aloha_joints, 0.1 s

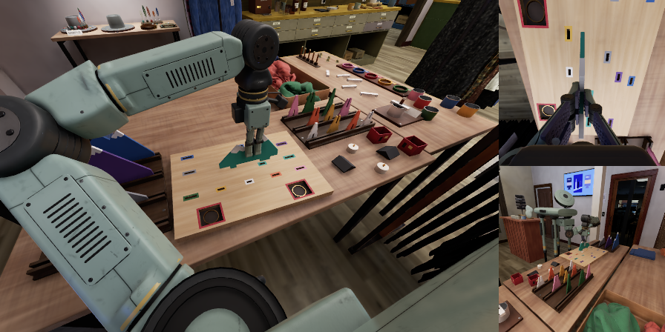R joints -36 114 70 113 59 98 9, 575 -186 975, -1 1 -100, 100 -6 -1, 5. Torso joints 580. Base. Camera 230 -31 1309, 63 -27 -73, -39 -92 0
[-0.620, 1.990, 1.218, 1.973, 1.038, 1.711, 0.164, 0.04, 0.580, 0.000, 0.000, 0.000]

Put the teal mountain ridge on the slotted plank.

[-0.454, 1.960, 1.261, 1.887, 1.107, 1.722, 0.116, 0.00, 0.580, 0.000, 0.000, 0.000]
